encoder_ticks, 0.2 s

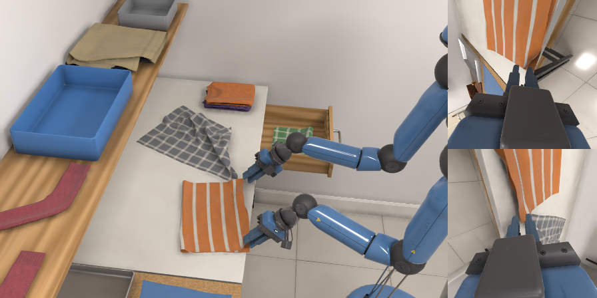R joints -1 11 85 14 -53 -109, 660 -165 803, 68 20 -70, 68 19 71, 16. L joints -19 2 96 -26 -61 -52, 584 131 800, 68 17 -71, -69 -17 -70, 16. Torso joints 646. Base. Camera 368 1289 2083, 20 -76 -62, -96 -27 2
2039,2177,3015,2206,1447,804,16,1829,2075,3139,1752,1350,1460,16,646,0,0,2048

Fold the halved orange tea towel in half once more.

2054,2168,3071,2202,1389,801,23,1815,2062,3194,1770,1318,1425,16,646,0,0,2048
